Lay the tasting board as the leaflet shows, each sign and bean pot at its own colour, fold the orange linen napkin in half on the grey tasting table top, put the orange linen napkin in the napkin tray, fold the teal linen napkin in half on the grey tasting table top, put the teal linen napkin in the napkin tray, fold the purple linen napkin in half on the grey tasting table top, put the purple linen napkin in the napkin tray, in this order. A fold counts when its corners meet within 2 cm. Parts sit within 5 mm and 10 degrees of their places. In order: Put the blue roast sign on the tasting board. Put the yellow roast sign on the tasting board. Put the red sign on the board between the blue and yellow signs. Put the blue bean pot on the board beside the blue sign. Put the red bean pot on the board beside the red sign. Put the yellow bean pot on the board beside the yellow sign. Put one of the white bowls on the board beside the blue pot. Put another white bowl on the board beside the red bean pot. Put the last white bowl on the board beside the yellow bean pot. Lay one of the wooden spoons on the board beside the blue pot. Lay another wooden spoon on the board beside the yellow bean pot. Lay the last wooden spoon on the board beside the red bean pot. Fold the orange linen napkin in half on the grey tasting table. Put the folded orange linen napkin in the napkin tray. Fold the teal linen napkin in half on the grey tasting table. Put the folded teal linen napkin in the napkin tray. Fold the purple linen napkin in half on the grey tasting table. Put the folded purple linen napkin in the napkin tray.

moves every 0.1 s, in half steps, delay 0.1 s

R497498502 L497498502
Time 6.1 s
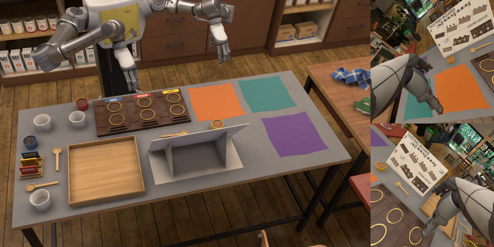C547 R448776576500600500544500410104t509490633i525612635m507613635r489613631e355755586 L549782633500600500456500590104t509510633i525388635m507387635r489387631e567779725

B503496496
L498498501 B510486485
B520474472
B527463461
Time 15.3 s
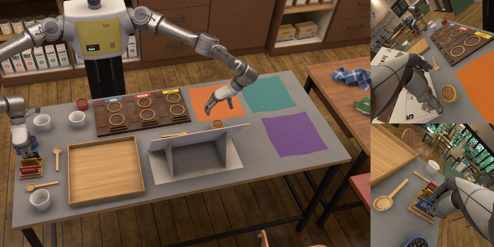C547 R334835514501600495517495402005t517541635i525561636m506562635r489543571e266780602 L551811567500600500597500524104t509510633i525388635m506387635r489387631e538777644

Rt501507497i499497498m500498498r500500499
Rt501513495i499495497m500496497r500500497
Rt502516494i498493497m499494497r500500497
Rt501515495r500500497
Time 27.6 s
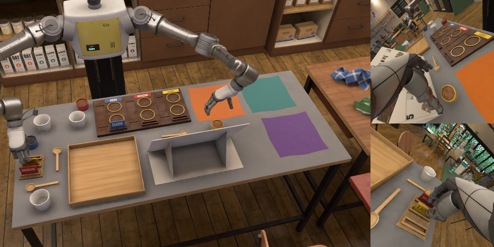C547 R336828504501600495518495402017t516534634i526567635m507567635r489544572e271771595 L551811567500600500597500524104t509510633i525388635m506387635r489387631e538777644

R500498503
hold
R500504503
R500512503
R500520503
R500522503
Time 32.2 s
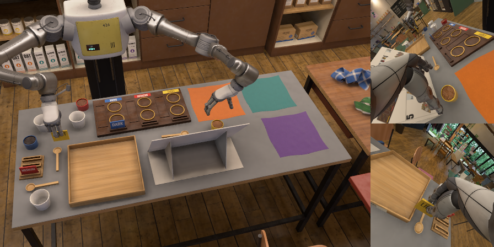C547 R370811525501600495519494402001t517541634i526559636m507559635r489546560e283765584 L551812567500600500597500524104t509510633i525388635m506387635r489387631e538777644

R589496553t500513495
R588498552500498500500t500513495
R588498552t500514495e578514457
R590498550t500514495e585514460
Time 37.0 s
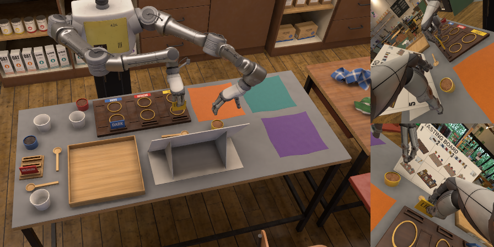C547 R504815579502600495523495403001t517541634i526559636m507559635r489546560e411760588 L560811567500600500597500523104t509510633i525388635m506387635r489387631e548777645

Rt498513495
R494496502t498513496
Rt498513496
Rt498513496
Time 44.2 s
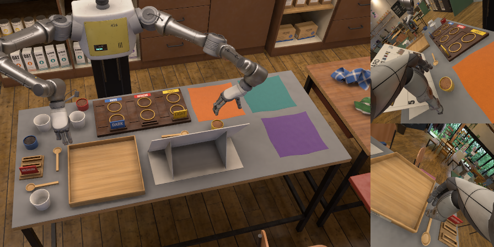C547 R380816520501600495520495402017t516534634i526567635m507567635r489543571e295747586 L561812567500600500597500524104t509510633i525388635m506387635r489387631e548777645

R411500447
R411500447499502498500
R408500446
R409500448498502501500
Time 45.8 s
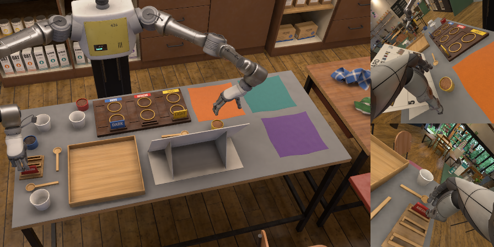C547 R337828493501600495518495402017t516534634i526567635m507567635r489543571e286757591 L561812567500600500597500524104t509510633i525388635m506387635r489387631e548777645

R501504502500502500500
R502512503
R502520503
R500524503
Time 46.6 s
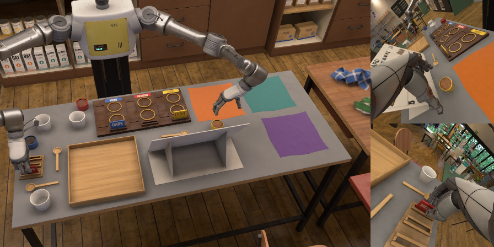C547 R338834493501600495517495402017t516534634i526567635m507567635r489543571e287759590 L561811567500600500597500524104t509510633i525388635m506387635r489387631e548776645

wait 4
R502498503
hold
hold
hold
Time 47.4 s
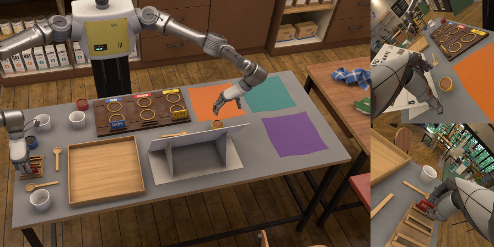C547 R338835493501600495517495402017t516534634i526567635m507567635r489543571e287760590 L561811567500600500597500524104t509510633i525388635m506387635r489387631e548777645

Rt501504500i499497500m500497500
Rt501506500i499496500m500495500
Ri500496500m500495500
Rt501505500i500496500m500495500
Rt501505500i500496500m500495500
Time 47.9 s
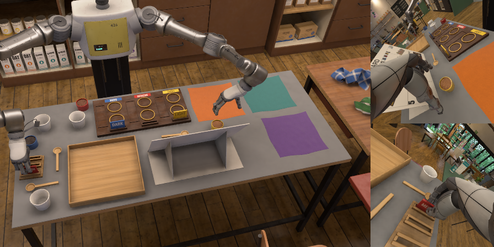C547 R338835493501600495517495402008t517539634i525564635m507562635r489543571e287760590 L561811567500600500597500524104t509510633i525388635m506387635r489387631e548777645

Rt501505500i500495500m500495500
Rt500500499i500495500m500500499
Rt501505499i500499500m500498499
Rt501511497i499498499m499495498r500500498
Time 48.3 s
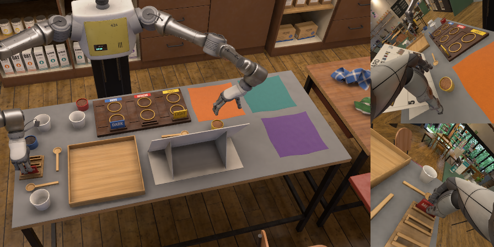C547 R338835493501600495517495402003t517540635i526560636m507559636r489543571e287760590 L561811567500600500597500524104t509510633i525388635m506387635r489387631e548776645

Rt502516495i498496498m499492497r500500497
Rt502516494i498493497r500500497
Rt502516494i499492497m499491496r500500497
Rt501515495r500500497
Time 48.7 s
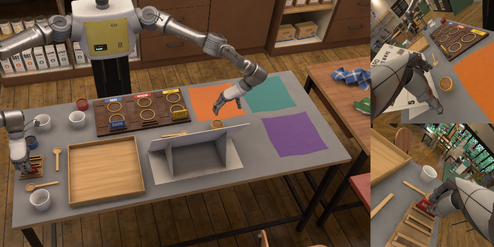C547 R338835493501600495517495402001t517542635i525560636m507559636r489543568e287760590 L561812567500600500597500524104t509510633i525388635m506387635r489387631e548777645

Rt501515495r500500497
Rt501516494r500501497
R500492503t501516494r500501497
R500486503t501516494r500501497
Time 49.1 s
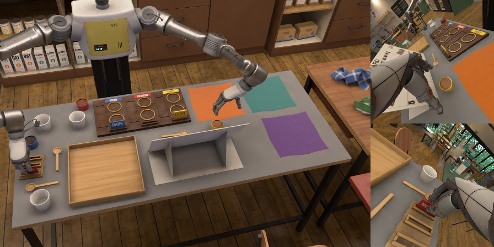C547 R338835493501600495517495402001t517542635i526559635m506559636r489544564e287760590 L561811567500600500597500524104t509510633i525388635m506387635r489387631e548777645

R500478503t501516494
R500472503t501516494r500501498
R498466501t501516494
R498458501t501516494r500502499
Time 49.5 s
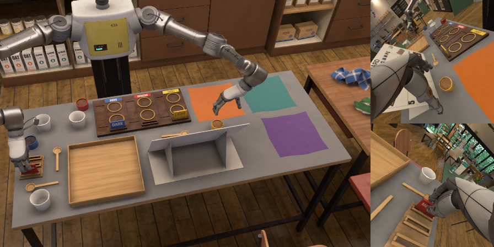C547 R338831493501600495517495402001t517542635i526559635m506559636r489545561e286758591 L561811567500600500597500524104t509510633i525388635m506387635r489387631e548776645

R501446502t501516494
R502436503t501516494
R514434512t501516495
R531438525t501516495
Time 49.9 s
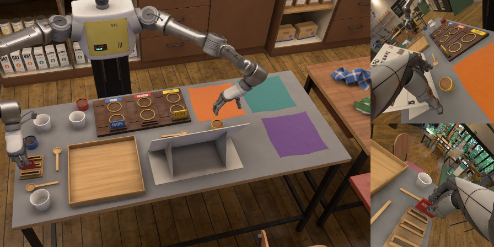C547 R338821493501600495517495402001t517542634i526559635m506559636r489547560e286754592 L561811567500600500597500524104t509510633i525388635m506387635r489387631e548777645

R553452538500498500500t501516495
R573474551t501516494
R583490558t501516494
R585496561t501516494i498492497e520480487
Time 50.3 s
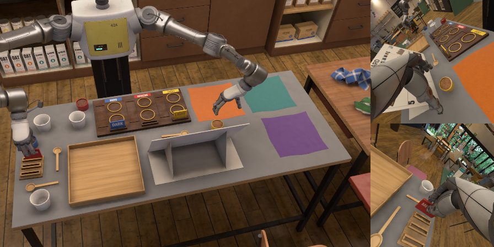C547 R348811501501600494518494402001t517542635i526559635m506559636r489547560e286749593 L561811567500600500597500524104t509510633i525388635m506387635r489387631e548776645

R585498561502498499500t501516495
R585498561t501516495
R584498562501498502500t501516495
R584496562t501516494
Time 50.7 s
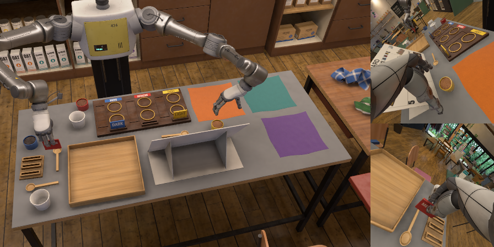C547 R367811513502600494519494402001t517542635i526559635m506559636r489547560e290745591 L561812567500600500597500524104t509510633i525388635m506387635r489387631e548777645

R585496561500498500500t500516494m500492496
R585498561t500516494
R585498561502498499500t500516495
R587498560t500516495m500493497e561494462
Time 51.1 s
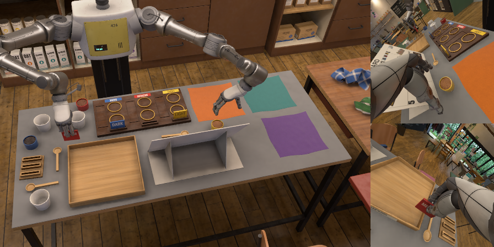C547 R385810526501600494520494402001t517542635i526559635m507559636r489547560e298744585 L561812567500600500597500524104t509510633i525388635m506387635r489387631e548777645

R587498557501498502500t500516495e573488461
R587498557501496502500t500516494
R586498556t500516494
R588498554t500516494
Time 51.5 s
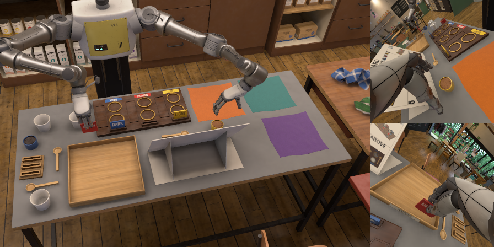C547 R403810539501600495521495402001t517542635i526559635m508559636r489547560e312741578 L561812567500600500597500524104t509510633i525388635m506387635r489387631e548777645

R588498552t500515494
R590500550500498500500t500515494
R591500549t500516494
R592498546t500516495
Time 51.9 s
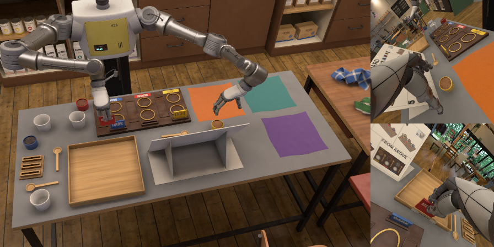C547 R422811550501600495522495403001t517542635i526559635m508559636r489547560e331741571 L561812567500600500597500524104t509510633i525388635m506387635r489387631e548777645

R592498544t500516495
R594500543499498498500t500516495
R593500541t500516494
R593500541t500516494m499492496
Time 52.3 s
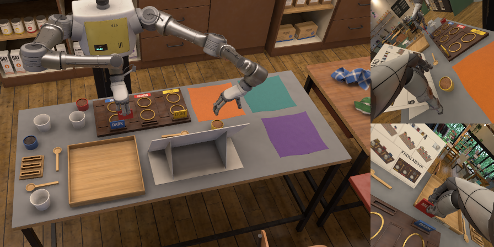C547 R443811559501600495523495403001t517542635i526559635m508559636r489547560e353741569 L561812567500600500597500524104t509510633i525388635m506387635r489387631e548777645

R589504539t500516494
R581514535t500515494
R562526526500498497500t500516494
R535540517t500516495
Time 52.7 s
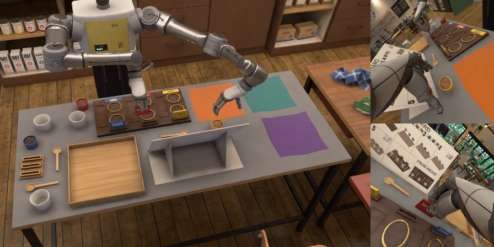C547 R462812567501600495523495403001t517542635i526559635m508559636r489547560e373743572 L561812567500600500597500524104t509510633i525388635m506387635r489387631e548777645

R512546506t500516495 L494496502
R501546502t501516495
R498538501t501516494
R498528501t501516494
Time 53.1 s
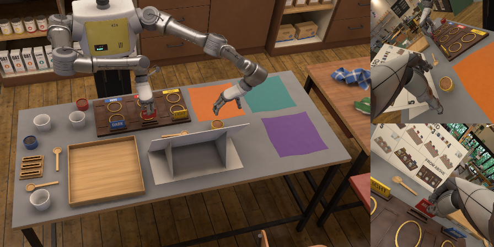C547 R467822569501600495524495403001t517542635i526559635m508559636r489547560e379749572 L561812567500600500597500524104t509510633i525388635m506387635r489387631e548777645

R497516502t501516494
Rt501516495
Rt501516495
Rt501516495
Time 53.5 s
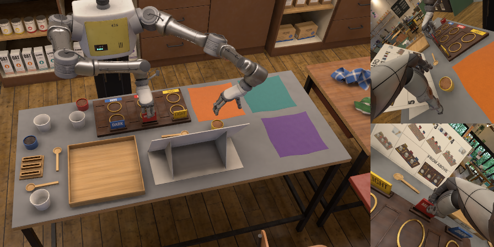C547 R467826569502600495524495403001t517542635i526559635m508559636r489547560e380751572 L561812567500600500597500524104t509510633i525388635m506387635r489387631e548777645

Rt501516494
Rt501516494
Rt501516494
R496498501t501516494
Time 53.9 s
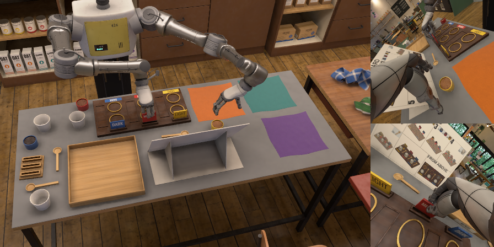C547 R467826569502600495524495403001t517542635i526559635m508559636r489547560e380751572 L561812567500600500597500524104t509510633i525388635m506387635r489387631e548777645

Rt501516495
Rt501516495
Rt501516495
Rt501516494
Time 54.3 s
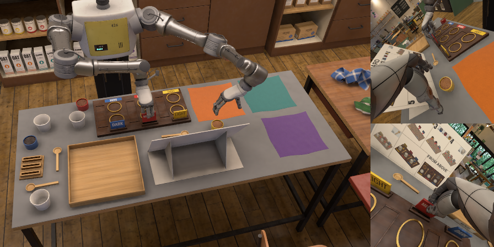C547 R467826569502600495524495403001t517542635i526559635m508559636r489547560e380751572 L561812567500600500597500524104t509510633i525388635m506387635r489387631e548777645

Rt501516494
R497502502498498501500t501516494
R497506502498496501500t501516494
R498508504500496500500t501516494
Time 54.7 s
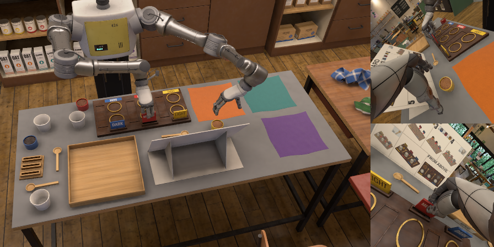C547 R467827569501600495525494403001t517542635i526559635m508559636r489547560e380751572 L561812567500600500597500524104t509510633i525388635m506387635r489387631e548777645

R498510504t501516495
R497512502t501516495
R498512501t501516495
R498510501t501516494
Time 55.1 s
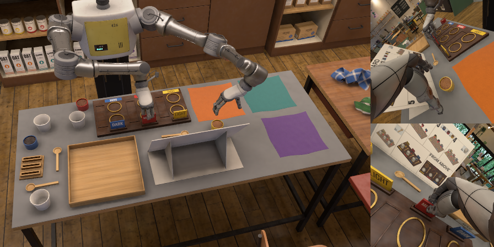C547 R467829569501600495526495404001t517542635i526559635m508559636r489547560e380753571 L561812567500600500597500524104t509510633i525388635m506387635r489387631e548777645

R498510501t501516494
R497510502t501516494
R497510502t501516494
Rt501516494
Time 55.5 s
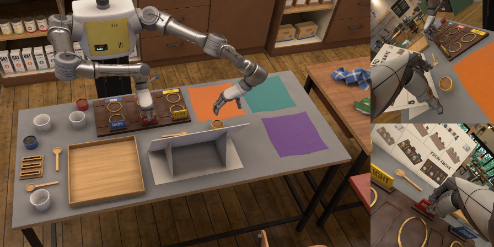C547 R467832569501600495526495404001t517542635i526559635m508559636r489547560e380754571 L561812567500600500597500524104t509510633i525388635m506387635r489387631e548777645

Rt501516495
Rt501516495
Rt501516495
Rt501512496i498494498m499494498
Rt500504499i499498499m500498499
Rt500499500i501500500m500500499
Ri501501500m500501500
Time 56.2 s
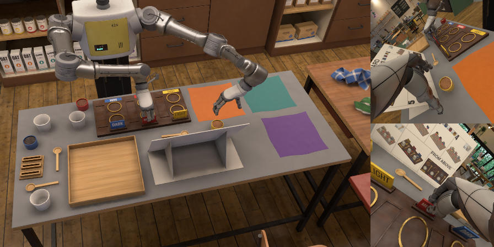C547 R467832570501600495526495404002t517541635i525560636m508559636r489547560e380755571 L561812567500600500597500524104t509510633i525388635m506387635r489387631e548777645

Ri500501500m500501500
R498500501t500500499m500501500
Rt500497500i500503500m500503500
Rt499493500i500506500m500506500r500499503
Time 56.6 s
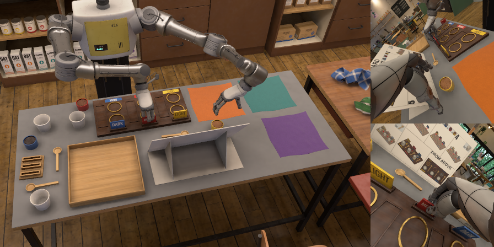C547 R467833569501600495526495404005t517540635i526561636m508561636r489547560e380755571 L561812567500600500597500524104t509510633i525388635m506387635r489387631e548777645

Rt499493500i500507500m499506500r500497506
Rt500497500i500503500r500497507
Rr500498507
hold
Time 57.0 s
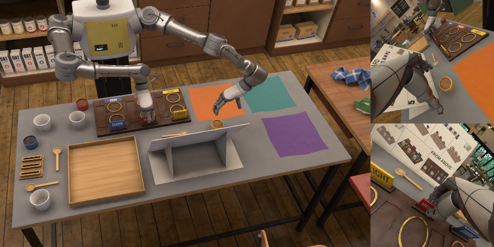C547 R467833569501600495526495404018t516533635i526568636m507567636r489544566e380755571 L561812567500600500597500524104t509510633i525388635m506387635r489387631e548777645

Rr500500503
hold
hold
R497490502t500498500i500502500m500502500
R497478502t499495499i500505500m500505499
